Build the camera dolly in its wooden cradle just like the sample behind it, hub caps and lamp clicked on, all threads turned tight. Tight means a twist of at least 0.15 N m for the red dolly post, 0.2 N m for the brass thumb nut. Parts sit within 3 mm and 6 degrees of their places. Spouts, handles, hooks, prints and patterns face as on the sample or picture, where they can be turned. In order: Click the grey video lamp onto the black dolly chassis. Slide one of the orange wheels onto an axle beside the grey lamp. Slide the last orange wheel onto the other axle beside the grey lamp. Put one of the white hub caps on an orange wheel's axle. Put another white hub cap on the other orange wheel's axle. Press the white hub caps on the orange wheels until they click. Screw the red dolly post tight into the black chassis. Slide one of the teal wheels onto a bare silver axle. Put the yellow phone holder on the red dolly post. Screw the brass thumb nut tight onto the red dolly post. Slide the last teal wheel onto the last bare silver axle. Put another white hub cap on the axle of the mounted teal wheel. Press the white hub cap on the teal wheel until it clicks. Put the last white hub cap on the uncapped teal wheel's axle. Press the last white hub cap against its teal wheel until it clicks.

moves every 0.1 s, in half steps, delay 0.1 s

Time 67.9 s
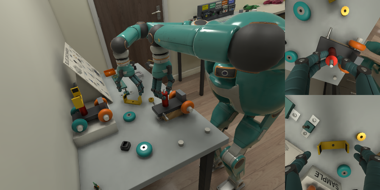C534 R467604422500600500592500461108t500437645i512562647m488562647e488549494 L509593388500600500579500561018t500518645i512483646m488482646e550534326

L501502498501604498500e497514498
L501502498500604500500
L501502498500604500500
L500502500500606500500
L500500500498606499500
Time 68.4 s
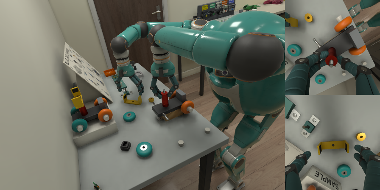C534 R467604422500600500592500461108t500437645i512562647m488562647e488549494 L509594388500600500595500467018t500518645i512483646m488482646e549538325

L500502500498604499500e496514499
L500502500500604497500
L500500500501606498500e497510500
L499500502500604500500
L499502502500604500500
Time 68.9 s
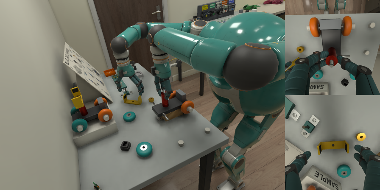C534 R467604422500600500592500461108t500437645i512562647m488562647e488549494 L508594387500600500523500403018t500518645i512483646m488482646e548542325

L499502502498606499500
L499500502498606499500
L499502502500604500500e498510499
L500502503500604500500
L500500503500604500500
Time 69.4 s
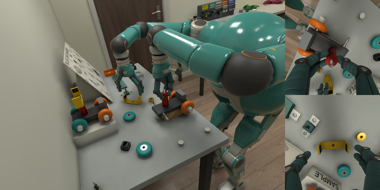C534 R467604422500600500592500461108t500437645i512562647m488562647e488549494 L508594387500600500431500427018t500518645i512483646m488483646e547546325

L500502503500604497500
L500502503498604499500e498506503
L500502503500606500500
L502502504500606500500
L502502504500600500500
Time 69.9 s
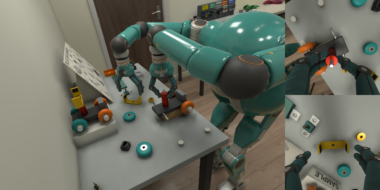C534 R467604422500600500592500461108t500437645i512562647m488562647e488549494 L508594388500600500402500518018t500518645i512483646m488483646e546549325

L500502503500582500500
L502500501500560500500
L502500501500532500500
hold
hold
